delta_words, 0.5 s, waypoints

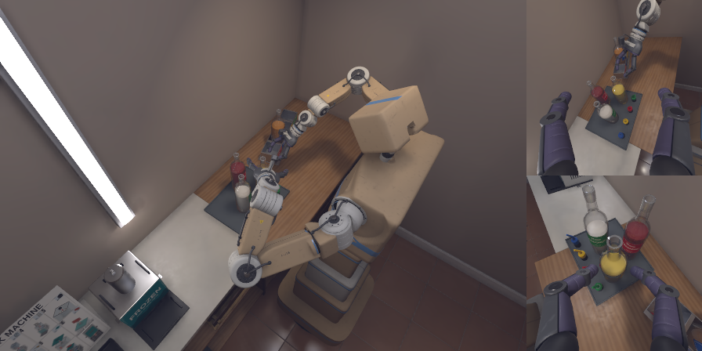R 47 1119 976, -64 72 -27, -38 0 93, 48, tips 0 -32 146, 0 32 147. L 14 910 736, 4 53 84, 96 23 -19, 126, tips 0 75 146, 0 -74 147. Base. Camera 1397, 0 80 61, 100 0 0

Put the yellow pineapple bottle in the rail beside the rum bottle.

R left 44 down 33 near 20 tipaway 0 close 15t500508500i500491500 L left 1 near 1
